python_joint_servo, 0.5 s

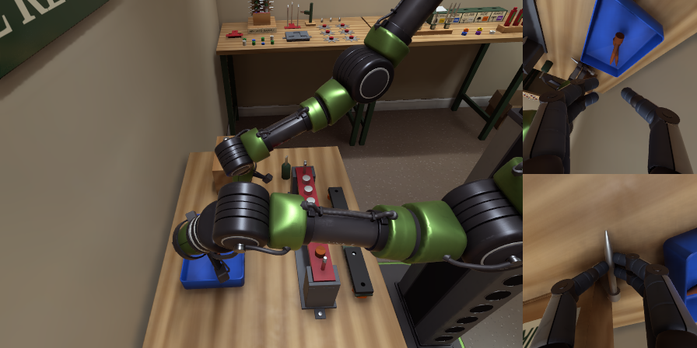R joints -17 29 41 -34 -91 -49, 583 -133 18, 7 0 -100, 29 96 2, 4, tips 0 -10 144, 12 11 146, -12 12 146. L joints -1 13 89 14 -58 -142, 641 110 190, 14 -60 -79, 91 39 -14, 31, tips 0 25 146, 12 -24 147, -12 -23 146. Torso joints 809. Base. Camera 513 455 684, 2 -72 -69, -100 1 -3
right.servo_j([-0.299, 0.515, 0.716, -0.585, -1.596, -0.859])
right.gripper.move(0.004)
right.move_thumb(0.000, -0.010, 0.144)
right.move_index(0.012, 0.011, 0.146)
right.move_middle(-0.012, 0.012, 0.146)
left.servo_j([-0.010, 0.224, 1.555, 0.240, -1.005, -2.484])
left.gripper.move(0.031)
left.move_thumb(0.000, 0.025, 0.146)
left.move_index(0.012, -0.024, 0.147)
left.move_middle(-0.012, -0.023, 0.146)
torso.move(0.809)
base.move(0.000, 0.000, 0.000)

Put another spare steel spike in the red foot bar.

right.servo_j([-0.312, 0.480, 0.776, -0.581, -1.623, -0.862])
right.gripper.move(0.000)
right.move_thumb(0.000, 0.012, 0.132)
right.move_index(0.012, -0.009, 0.137)
right.move_middle(-0.012, -0.008, 0.137)
left.servo_j([-0.010, 0.223, 1.556, 0.240, -1.005, -2.484])
left.move_index(0.012, -0.025, 0.147)
base.move(0.000, 0.000, 0.001)
